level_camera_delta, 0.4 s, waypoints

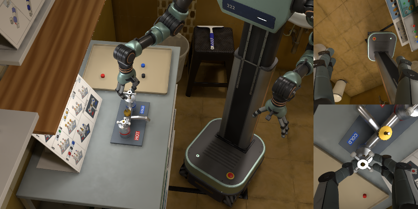R -139 1268 1151, 1 100 -1, -78 0 -62, 29, tips 0 -24 145, 12 22 147, -12 22 147. L 477 1273 972, -1 100 2, -75 -2 66, 126, tips 0 75 145, 12 -74 147, -12 -74 147. Base. Camera 2244, 0 76 65, 100 1 0

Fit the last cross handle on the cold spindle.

R500514500500500500486t500514495i500489497m500489497 L500500500 B500500500
